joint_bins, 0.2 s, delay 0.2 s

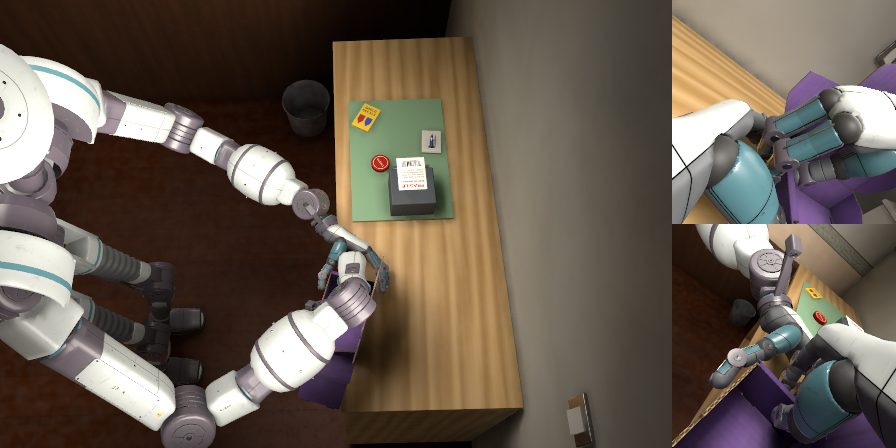R joints 54 26 -35 93 68 -78 -52, 698 -55 853, 10 4 -99, 7 100 4, 4, tips 23 49 152, 30 76 153, 5 70 155. L joints 38 26 -39 91 87 -23 27, 696 -65 842, -5 -97 -23, -100 3 6, 119, tips 22 23 146, 30 -133 151, 6 -134 152. Torso joints 504. Base. Camera 687 -597 2393, -2 42 -91, 100 -2 -3

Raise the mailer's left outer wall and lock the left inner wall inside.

131 128 126 124 134 124 117 0 128 128 128 128 128 128 128 128 128 127 129 129 129 129 127 127 255 127 128 128 128 128 128 128 127 127 128 128 128 128
